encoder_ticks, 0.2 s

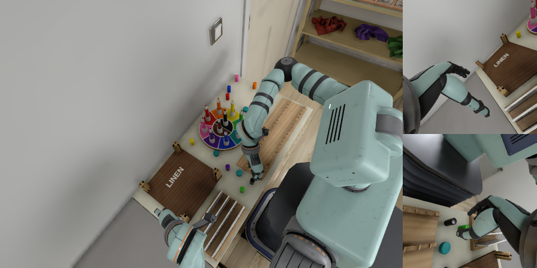R joints 87 43 -76 123 122 -67 -38, 302 17 845, 8 11 -99, -81 59 0, 26, tips 13 13 105, 13 66 105, 5 37 62. L joints -1 94 39 138 112 -96 80, 397 330 1005, 0 0 -100, -100 0 0, 81, tips 13 10 103, 18 -89 104, 3 -90 105. Torso joints 167. Base. Camera 223 294 1684, 37 -32 -87, -80 -59 -12
3033,2532,1186,3443,3440,1281,1617,26,13,13,105,13,66,105,5,37,62,2040,3114,2491,3615,3323,951,2957,81,13,10,103,18,-89,104,3,-90,105,167,0,0,2048

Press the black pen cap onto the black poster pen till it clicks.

3002,2483,1161,3409,3419,1266,1567,26,13,13,105,13,65,105,5,37,62,2040,3114,2491,3615,3323,951,2957,81,13,10,103,18,-89,104,3,-90,105,167,0,0,2048
